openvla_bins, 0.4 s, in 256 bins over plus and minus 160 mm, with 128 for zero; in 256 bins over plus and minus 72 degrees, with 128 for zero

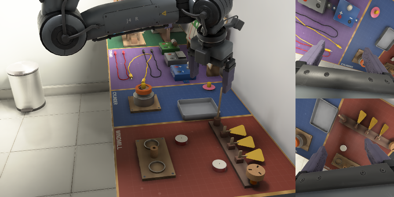R 167 -51 829, 11 73 67, 72 41 -56, 94. L 56 -293 1197, 15 89 44, 37 36 -86, 94. Base. Camera 566, -2 -87 -49

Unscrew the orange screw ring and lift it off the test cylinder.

128 148 140 128 128 128 255 128 148 139 128 128 128 255 128 128 128
